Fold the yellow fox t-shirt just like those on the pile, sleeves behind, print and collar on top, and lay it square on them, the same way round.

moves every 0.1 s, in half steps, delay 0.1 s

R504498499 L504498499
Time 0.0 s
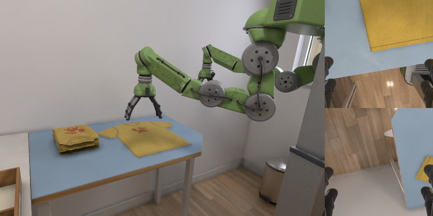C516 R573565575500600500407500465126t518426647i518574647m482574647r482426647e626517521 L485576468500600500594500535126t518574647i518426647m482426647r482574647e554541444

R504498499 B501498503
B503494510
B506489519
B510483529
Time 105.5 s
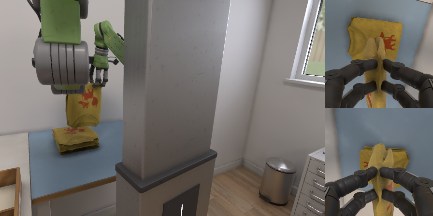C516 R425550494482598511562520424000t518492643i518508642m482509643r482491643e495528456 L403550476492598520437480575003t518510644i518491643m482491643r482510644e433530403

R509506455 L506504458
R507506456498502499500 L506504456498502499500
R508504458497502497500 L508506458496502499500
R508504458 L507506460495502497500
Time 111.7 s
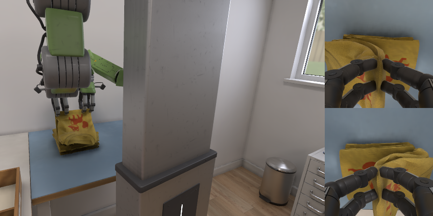C516 R411583495495600496559500419000t518492643i518508643m482509643r482492643e482535463 L388583479506600504441500580003t518510644i518491643m482491643r482509644e424534411

Re497508503 Le497512505
Re495514504 Le496516507
Re495514506 L502496499e496514507
R502498499e495510506 Le496510507
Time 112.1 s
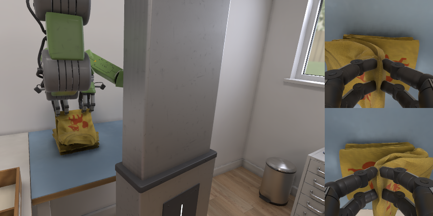C516 R411583495494600496559500419000t518492643i518508643m482509643r482492643e482536463 L388583479506600504441500580003t518510644i518491643m482491643r482509644e424537411

Re495506504 Le495506506
hold
Re497502503 Le497500505
Re497502503 Le497500505
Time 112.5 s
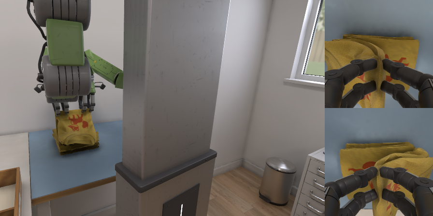C516 R411583495495600496559500419000t518492643i518508643m482509643r482492643e481538463 L388583479506600504441500581003t518510644i518491643m482491643r482509644e423539411

Re497502503 Le497502505
hold
hold
hold
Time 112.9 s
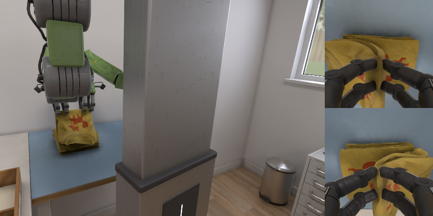C516 R411583495495600496559500419000t518492643i518508643m482509643r482492643e481539463 L388583479506600504441500580003t518510644i518491643m482491643r482509644e423539412

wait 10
R497504505 L497506503499500498500
R493510511498500499500 L492512509498500499500
R490514516497500497500 L489516512496500499500
R490516516495500497500 L488516514495500497500i500538473
